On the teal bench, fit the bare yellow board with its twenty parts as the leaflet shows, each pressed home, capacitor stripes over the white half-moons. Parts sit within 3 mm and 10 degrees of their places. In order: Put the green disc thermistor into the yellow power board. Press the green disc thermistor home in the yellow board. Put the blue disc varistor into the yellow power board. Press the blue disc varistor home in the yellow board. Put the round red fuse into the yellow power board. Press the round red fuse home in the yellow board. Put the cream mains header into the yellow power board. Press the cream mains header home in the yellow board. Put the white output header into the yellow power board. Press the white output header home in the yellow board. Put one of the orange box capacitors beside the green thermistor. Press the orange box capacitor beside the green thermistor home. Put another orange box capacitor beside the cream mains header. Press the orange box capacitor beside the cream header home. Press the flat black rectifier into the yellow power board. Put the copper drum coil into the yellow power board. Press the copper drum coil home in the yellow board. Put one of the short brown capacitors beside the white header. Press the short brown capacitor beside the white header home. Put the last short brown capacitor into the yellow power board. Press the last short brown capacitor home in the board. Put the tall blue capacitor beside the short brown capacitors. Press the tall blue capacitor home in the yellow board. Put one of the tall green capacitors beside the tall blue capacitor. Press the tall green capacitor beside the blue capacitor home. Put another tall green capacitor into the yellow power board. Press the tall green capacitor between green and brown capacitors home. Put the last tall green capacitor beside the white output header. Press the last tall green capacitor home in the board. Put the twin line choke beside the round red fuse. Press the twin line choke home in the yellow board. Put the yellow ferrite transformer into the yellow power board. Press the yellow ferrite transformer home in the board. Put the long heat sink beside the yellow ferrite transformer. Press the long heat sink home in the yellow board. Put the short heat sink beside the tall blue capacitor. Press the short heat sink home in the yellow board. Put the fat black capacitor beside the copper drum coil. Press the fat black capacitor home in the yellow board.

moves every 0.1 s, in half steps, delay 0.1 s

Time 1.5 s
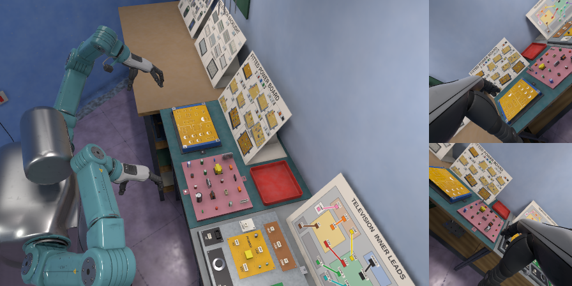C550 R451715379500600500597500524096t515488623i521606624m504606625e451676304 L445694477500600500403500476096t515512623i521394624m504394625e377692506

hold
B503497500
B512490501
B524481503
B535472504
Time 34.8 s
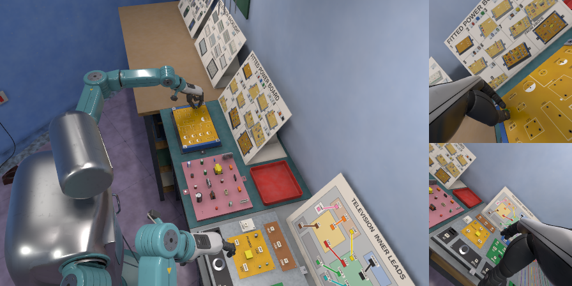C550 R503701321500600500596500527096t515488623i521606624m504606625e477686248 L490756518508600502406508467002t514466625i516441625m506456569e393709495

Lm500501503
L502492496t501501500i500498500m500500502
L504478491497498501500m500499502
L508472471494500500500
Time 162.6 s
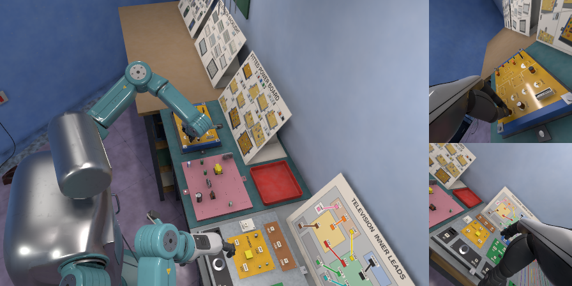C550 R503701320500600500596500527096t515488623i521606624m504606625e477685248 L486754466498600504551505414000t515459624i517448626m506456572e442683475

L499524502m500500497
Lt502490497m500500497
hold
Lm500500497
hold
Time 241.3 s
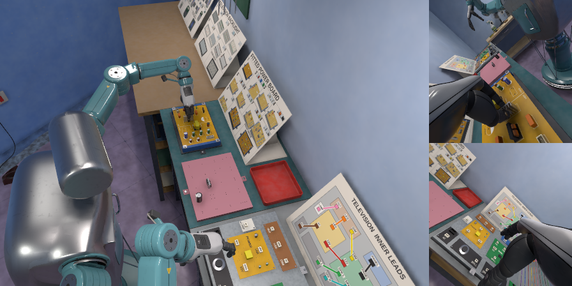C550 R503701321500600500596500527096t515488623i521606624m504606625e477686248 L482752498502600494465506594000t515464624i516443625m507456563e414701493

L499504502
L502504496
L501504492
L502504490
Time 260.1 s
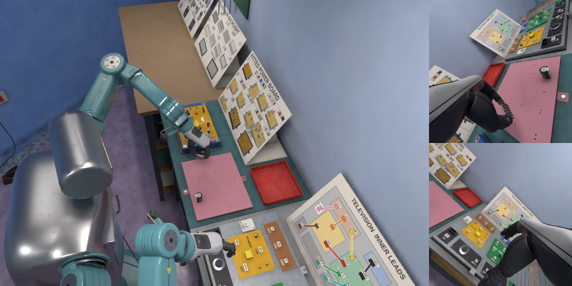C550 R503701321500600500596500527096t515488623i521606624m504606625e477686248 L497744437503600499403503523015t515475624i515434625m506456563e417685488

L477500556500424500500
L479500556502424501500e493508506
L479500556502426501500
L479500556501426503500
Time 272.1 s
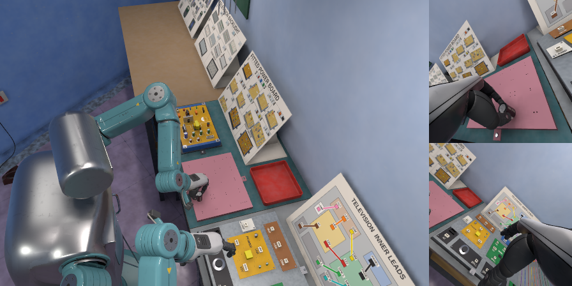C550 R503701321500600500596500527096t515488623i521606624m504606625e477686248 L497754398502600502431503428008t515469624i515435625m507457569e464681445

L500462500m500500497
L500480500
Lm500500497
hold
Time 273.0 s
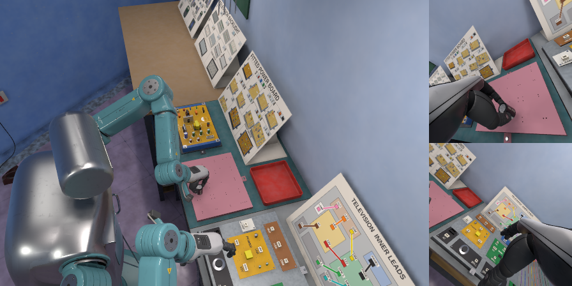C550 R503701321500600500596500527096t515488623i521606624m504606625e477686248 L497746401502600502431503428009t515469624i515435625m507456563e459676448

L504488616
L505494625e427510595
L504498629
L504500629500498500500
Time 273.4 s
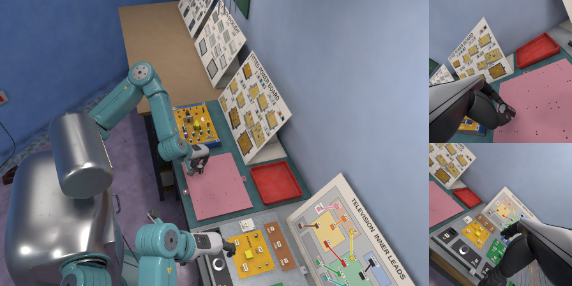C550 R503701321500600500596500527096t515488623i521606624m504606625e477686248 L498742424502600502432503427009t515469624i515435625m507456563e447677467

L504502629
L506500630e418528559
L506498630503498499500
L504498627
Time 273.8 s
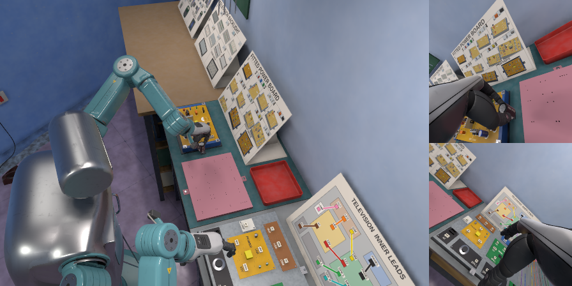C550 R503701321500600500596500527096t515488623i521606624m504606625e477685248 L498743451502600502432503427009t515469624i515435625m507456563e429683483

L504500627
L506500628500498500500e443526524
L505502625
L504504616
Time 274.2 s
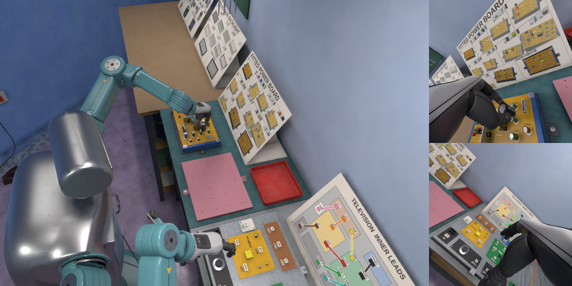C550 R503701321500600500596500527096t515488623i521606624m504606625e477686248 L499742479502600502433503426009t515469624i515435625m507456563e415689490

L502512596
L501518572
L501528539
L500534515
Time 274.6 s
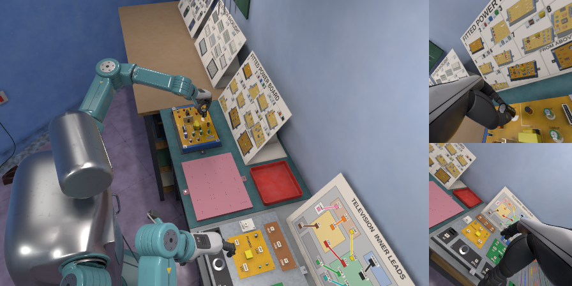C550 R503701321500600500596500527096t515488623i521606624m504606625e477686248 L499745499502600502433503426009t515469624i515435625m507456563e409694493

L501532503
L501522498501498498500e503498497
L501514498e503496499
L501508498
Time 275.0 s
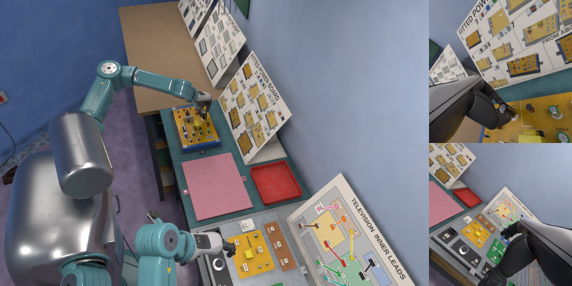C550 R503701321500600500596500527096t515488623i521606624m504606625e477685248 L500751501502600502434503425009t515469624i515435625m507456563e409696493

hold
hold
L500504500499480502500
L500502500499472502500
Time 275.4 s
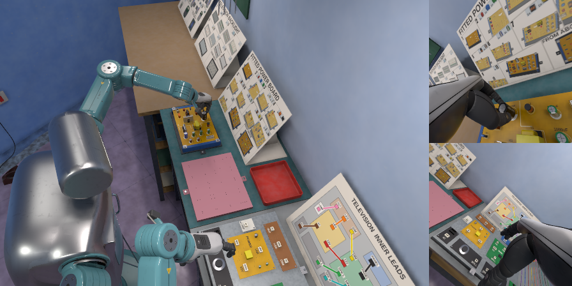C550 R503701321500600500596500527096t515488623i521606624m504606625e477686248 L500751501503600503434504425009t515469624i515436625m507456563e410695493

L500502500500516500500
L500502500500564500500
hold
L499500502501504498500
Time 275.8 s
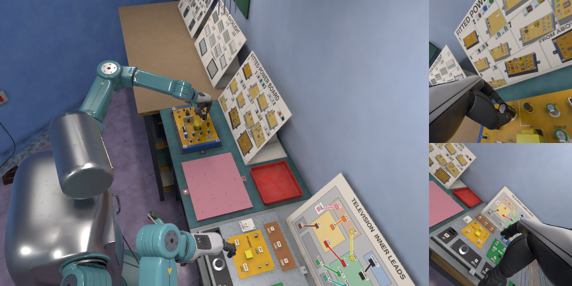C550 R503701321500600500596500527096t515488623i521606624m504606625e477686248 L500752501502600502426503433009t515469624i515435625m507456563e408697493

L501500498500476500500
L500500500500470500500
L500500500500480500500e515490495
L500500500
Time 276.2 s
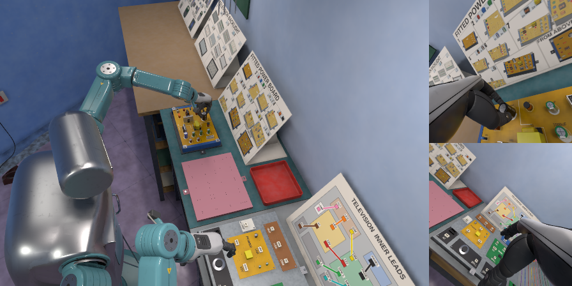C550 R503701321500600500596500527096t515488623i521606624m504606625e477685248 L500752501502600503433504426009t516469624i515435625m507456563e409696493

hold
hold
hold
Lt500492498i501508498
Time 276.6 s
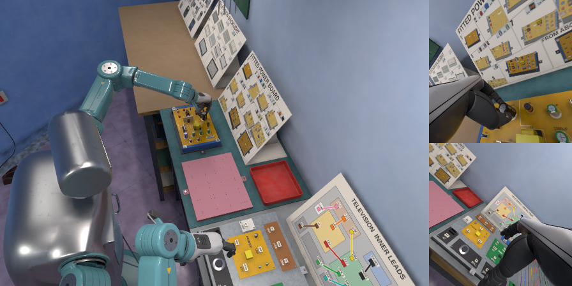C550 R503701321500600500596500527096t515488623i521606624m504606625e477685248 L500752501502600503434503425009t516469624i515435625m507456563e410696493

L500500500t501500500i500501500
L500502500t500501500i500499500
Lt500501500i500498500
Lt500502500i500498500
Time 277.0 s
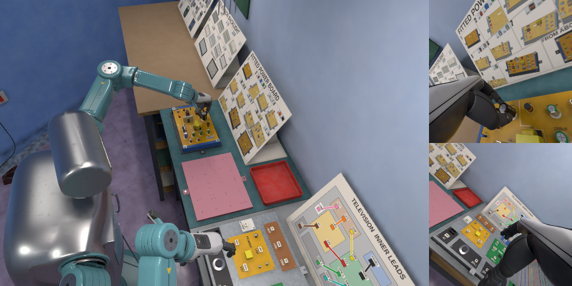C550 R503701321500600500596500527096t515488623i521606624m504606625e477685248 L500752501502600503434504425012t516471625i515434625m507456563e410696493

Lt500502500i500497500
Lt500502500i500498500
Lt500503500i501500500m500500501
Lt499503500i500501500m500501505
Lt499502500i500500501m500502507
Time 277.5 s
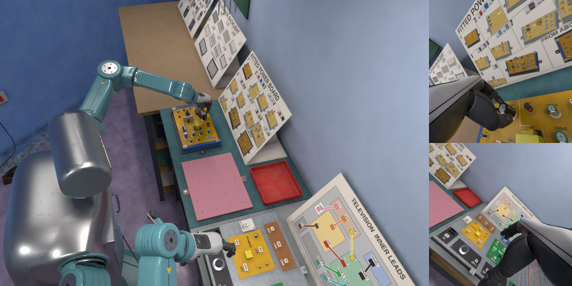C550 R503701321500600500596500527096t515488623i521606624m504606625e477685248 L500752501502600503434503425015t516474624i515431625m507456564e410696493

L502490501500502500500i500499500m499501507
L502472501501506498500m499500503
L502470501501508498500t499494500i500507500m499499504
L502484501t499488500i500512500
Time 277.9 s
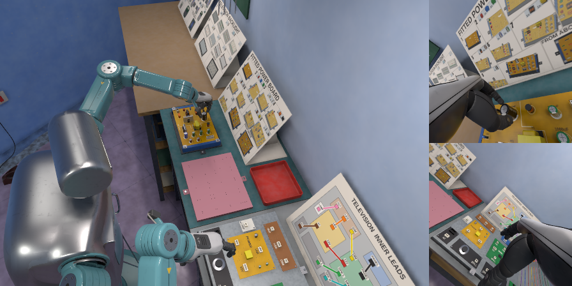C550 R503701321500600500596500527096t515488623i521606624m504606625e477685248 L500750501503600503432504427016t516475624i515431625m506457571e409696493

L502496501t500496499i500503499
Lt500499500i500503500
Lt500497500i500503500
Lt500498500i500503500
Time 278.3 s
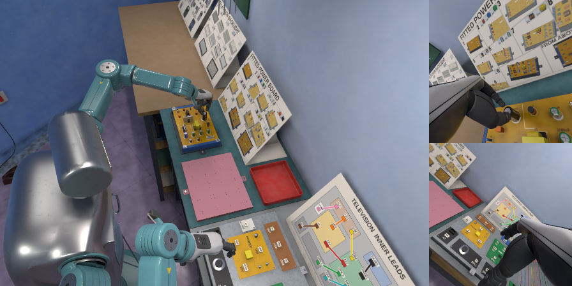C550 R503701321500600500596500527096t515488623i521606624m504606625e477685248 L500748501503600503431504428007t515469624i516438625m506456574e409695493

Lt501492498i501508498m500500498
Lt500497500i500502500m500500501
Lt500497499i500503499m501500500
Lt500502501i500498501m500500501
